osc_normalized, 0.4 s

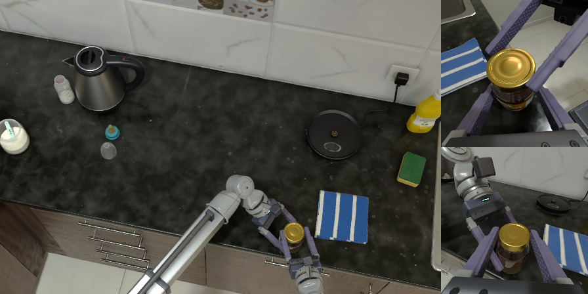R 700 -371 102, 87 32 -37, 35 -94 0, 58. L 706 -367 36, -27 -71 -65, -93 36 0, 69. Camera 142 -257 1728, 43 8 -90, 21 -98 1

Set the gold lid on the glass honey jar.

[-0.005, 0.006, -0.004, 0.007, 0.006, -0.435, -0.20, -0.002, 0.002, 0.002, 0.000, 0.000, 0.000, -0.48]
